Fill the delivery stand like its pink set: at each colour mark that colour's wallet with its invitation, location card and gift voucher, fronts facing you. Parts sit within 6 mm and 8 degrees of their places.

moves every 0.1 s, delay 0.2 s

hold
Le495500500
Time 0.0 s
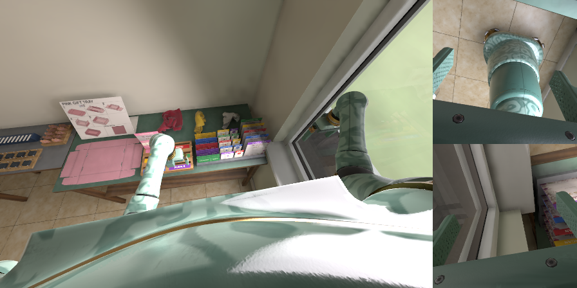C560 R620647343499600500402499483110e596598275 L449674319500600501598500518110e446610247 E490560

Le488500501
Le484500501
L499501499
hold
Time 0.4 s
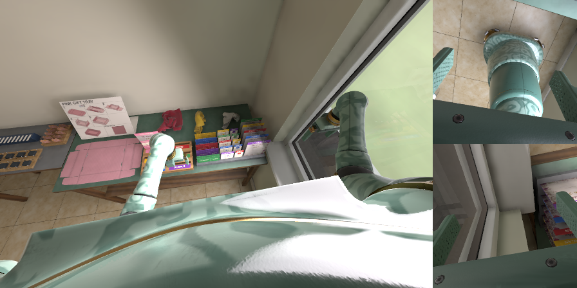C560 R620647343499600500402499483110e596598275 L449674319500600501598500518110e443610247 E490560

hold
hold
B501502502
B505507507
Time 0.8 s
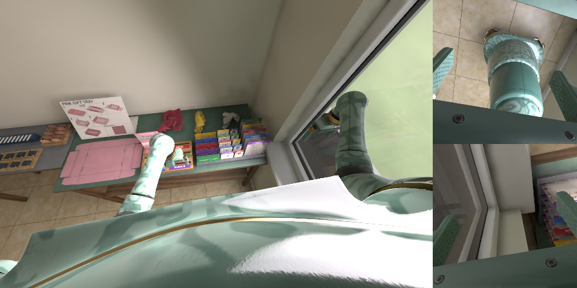C560 R620647343499600500402499483110e596598275 L449674319500600501598500518110e441610247 E490560

B510515514
B515523521
B519530528
B522535533
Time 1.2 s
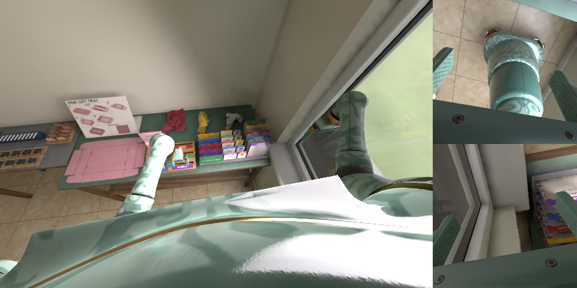C560 R619647344499600500402499482110e596598275 L449673319500600501598500518110e441610247 E490560

B525539538
B527542540
B528544542
B528544541
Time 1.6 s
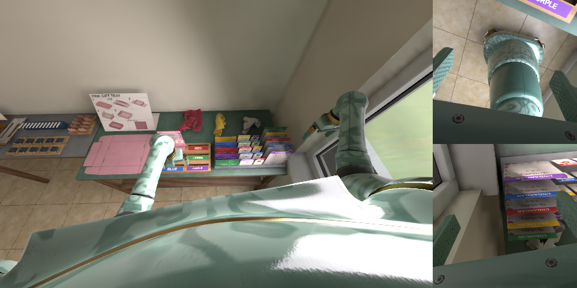C560 R620647343499600500402499483110e599598273 L449674319500600501598500518110e444610247 E490560

B527543540
B525541538
B523537535
B520531530
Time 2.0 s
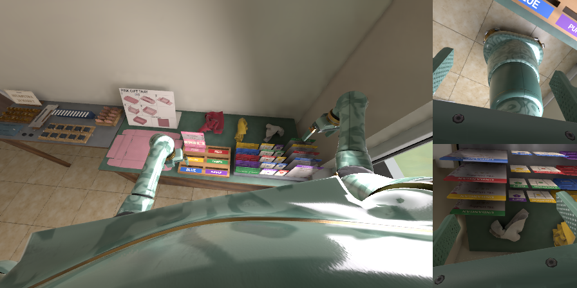C560 R620647343500600500402500483110e599598273 L449674319500600500598500518110e444610246 E490560

B516525524
B511517516
B507510509
hold
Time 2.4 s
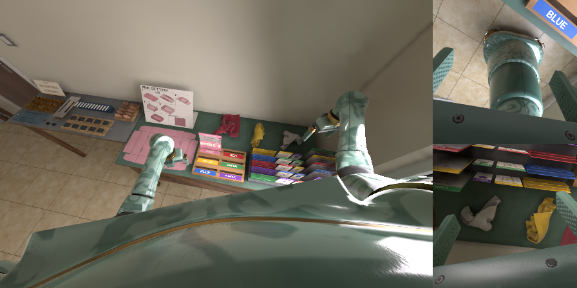C560 R620646343500600500402500483110e598598274 L450674319500600500598500518110e443610246 E490560

hold
hold
hold
hold
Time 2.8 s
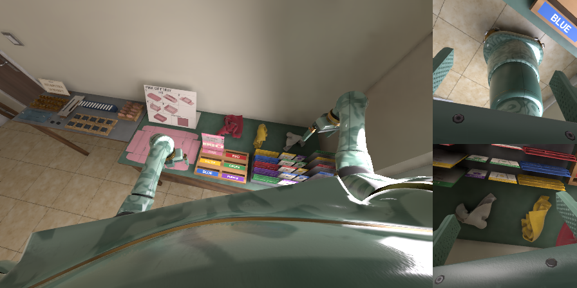C560 R620647343499600500402499483110e596598276 L449674319500600501598500518110e441610247 E490560

hold
hold
hold
R495500502499499497500 L489500493
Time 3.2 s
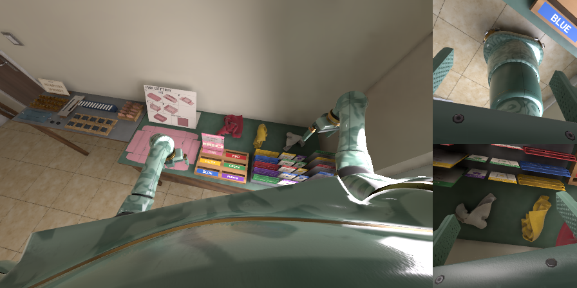C560 R620647343500600500402500483110e596598275 L450674319500600500598500518110e441610247 E490560

R488499506499498494496 L475500486
R480498509498498491500 L460501479
R475497511498497489493 L454501476
R471498512499496487500 L455501475
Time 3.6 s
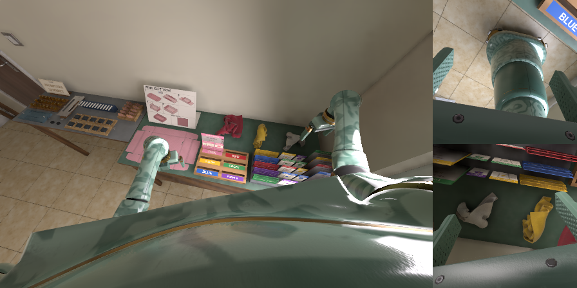C560 R617647345505600499402505481106e594599276 L442674315500600501598500518110e438611244 E490560

R470498511499496486495 L462500479
R467497511500495484500 L472500484
R465496511501494483496 L481500490
R462496510503493482500 L491501495
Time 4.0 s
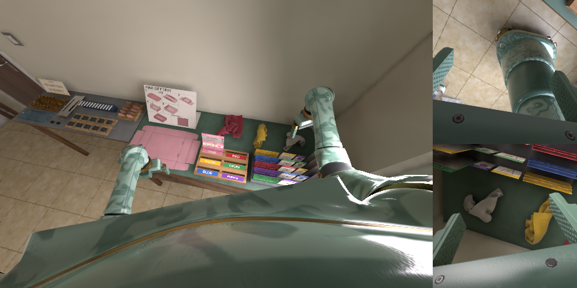C560 R605645350525597497406523475096e587600279 L425674306500600501598500518110e429612234 E490560

R461495509505492482496
R460495506506491482500
R460495504507490482495 L500500500
R460495504509489483500
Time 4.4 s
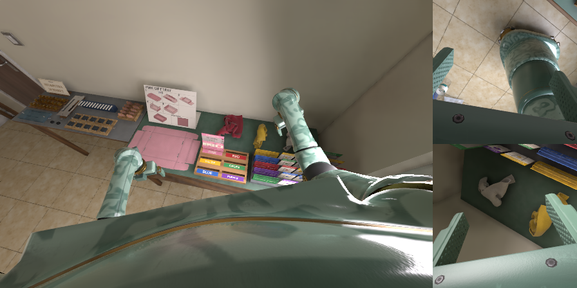C560 R589643354549587506419549468088e578603280 L422674304500600501598500518110e427612231 E490560

R461495503510488484496e491503496 L500500500
R461497502510486484500e496503496
R463498502511484485495
R465499502512482487500
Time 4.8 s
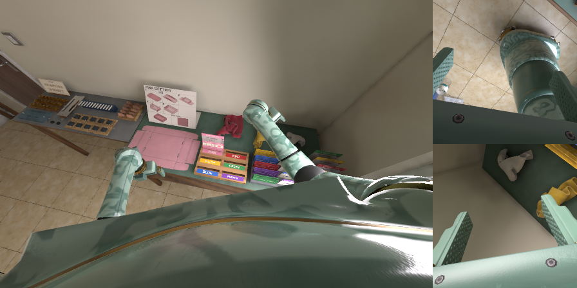C560 R572640356567569527440571464079e571605278 L422674304500600501598500518110e427612231 E490560

R466500502512481489496
R469502502511480491500
R470503503510479492495
R473504505509478493500
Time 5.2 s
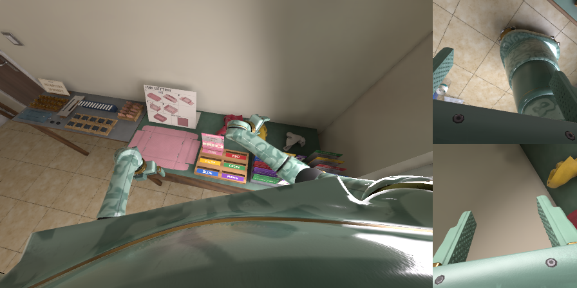C560 R556640357567549555464587466070e572606277 L422674304500600501598500518110e427612231 E490560

R475506506508477494496
R478507507506476496500e521488511
R479508508504475498495e523486514
R482509509501476499500e523485515
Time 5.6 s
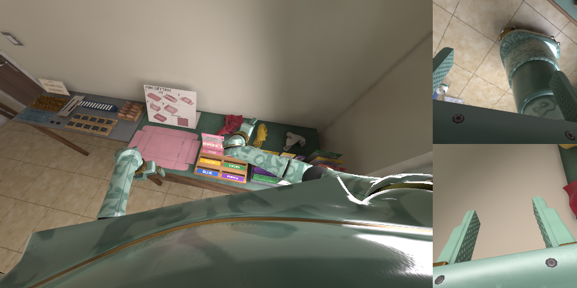C560 R544641359549534580484594469061e577604278 L422674304500600501598500518110e427612231 E490560

R485510510499477499496
R487510510496477499500
R489509510494478499495
R492508509492479499500
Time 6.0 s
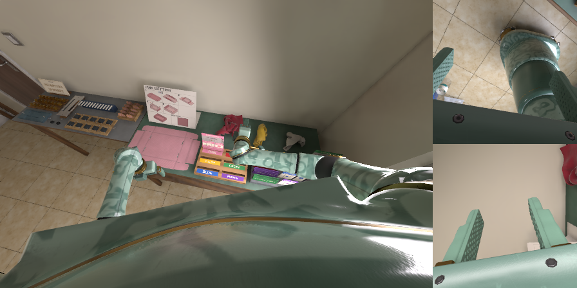C560 R537645362523531592496595469052e585599284 L422674304500600501598500518110e427612231 E490560

R495508509490481500496
R497507508488483500500
R499506507487485500496
R502505505487487500500e514474516
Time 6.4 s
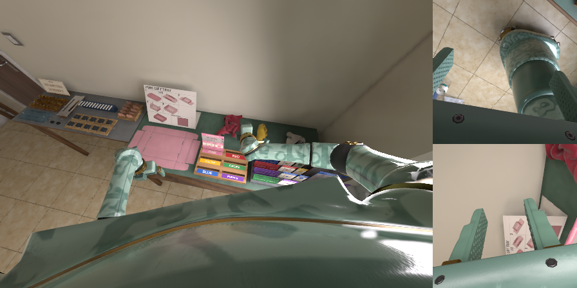C560 R533649366493543590510590458043e594590290 L422674304500600501598500518110e427612231 E490560

R504504504487488499495
R507502502487491499500
R510501499486493500496
R512500497486496500500
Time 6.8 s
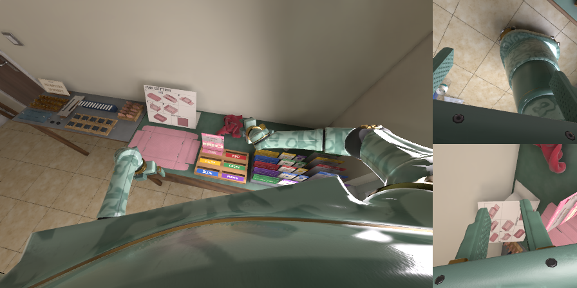C560 R534651368478559578520581445034e600580296 L422674304500600501598500518110e427612231 E490560

R514498496487498499497
R516497494487500498500
R519495493487502498500
R521494491487504497500
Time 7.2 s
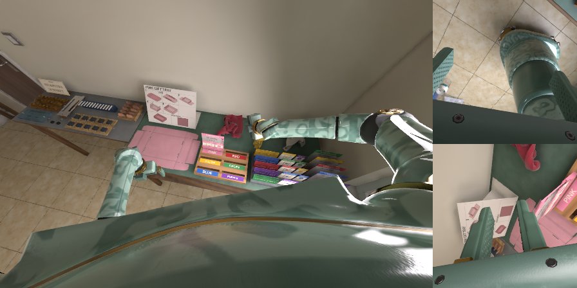C560 R538651367474571565524570433027e604571300 L422674304500600501598500518110e427612231 E490560

R523492489487505497500
R524490488487507497500
R526488486487509496500
R527487484486509496500
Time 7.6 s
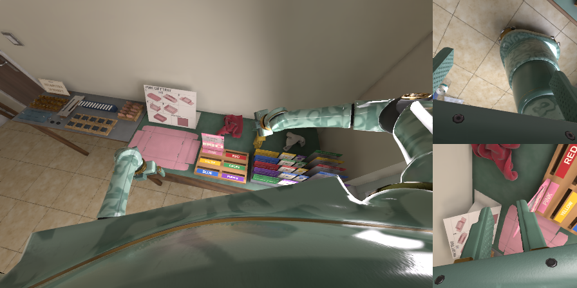C560 R547648364480583552523556420027e608561302 L422674304500600501598500518110e427612231 E490560

R528485484486510496500
R529483484486511497500e512478495
R530483483486511497500
R530482482487511497500
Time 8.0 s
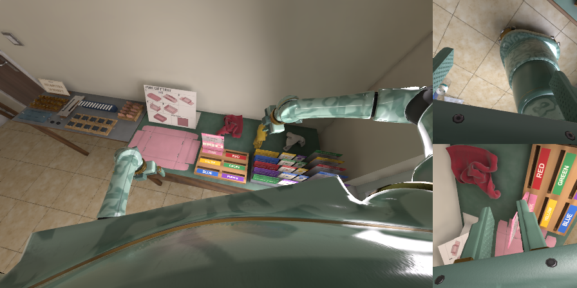C560 R560641357491593535512536407027e613552301 L422674304500600501598500518110e427612231 E490560

R530481481487512498500
R529481482488512498500
R527483483489510499500
R525484485490510499500
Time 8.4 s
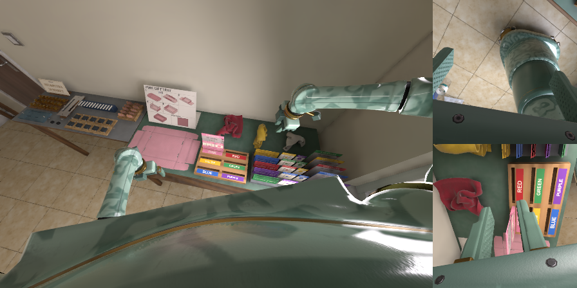C560 R573633349498598518497518402027e619545296 L422674304500600501598500518110e427612231 E490560

R523486486491509500500
R520488489492508500500
R515491491494506500500
R508495495
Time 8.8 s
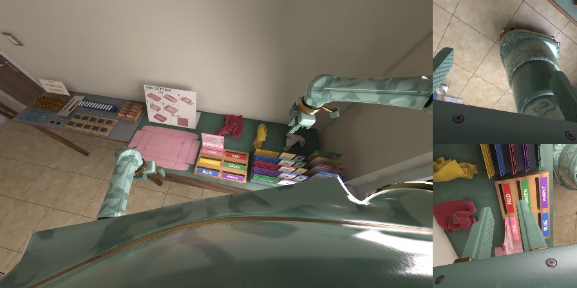C560 R583627343500600504484504401027e624541291 L422674304500600501598500518110e427612231 E490560

hold
hold
hold
L500501500
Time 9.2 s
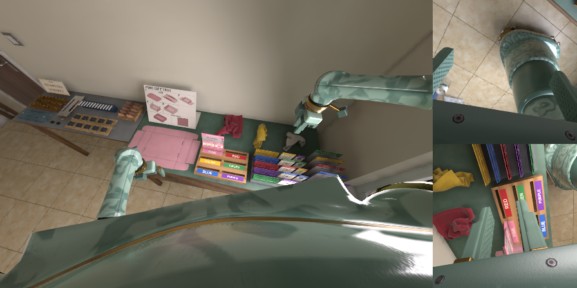C560 R586625341500600501480501402027e626540288 L421674304500600501598500518110e427612231 E490560

R500503500e500504500 L500503500e499503500
R501507500e500510499 L500507500e499507500
R501511499e501515499 L500511499e501512500
R500514500e501518498 L500515499e502515500
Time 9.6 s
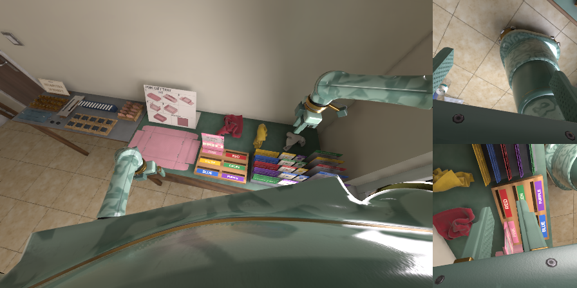C560 R586625341500600500480500402027e626539288 L422674304500600501598500518110e426611232 E490560

R500518499e500522499 L500518500e502519500
R500521500e500525499 L500521500e502521500
R500525500e500527499 L500524500e502522500
R500527500e499527500 L500527500e501521501
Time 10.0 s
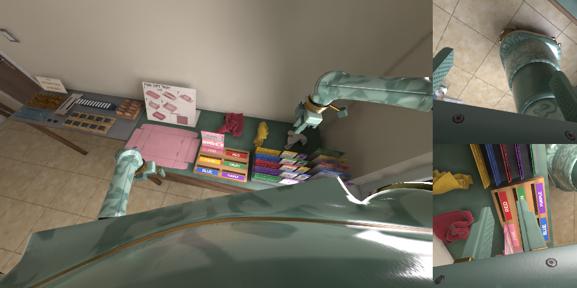C560 R586625341500600500480500402027e626540288 L422674304500600501598500518110e427610231 E490560

R500526500e499526500 L500526500e501521501
R499522500e500523500 L500522499e501521500
R500520499e500523499 L500520499e501521499
R500520499e500523499 L500520500e501521500
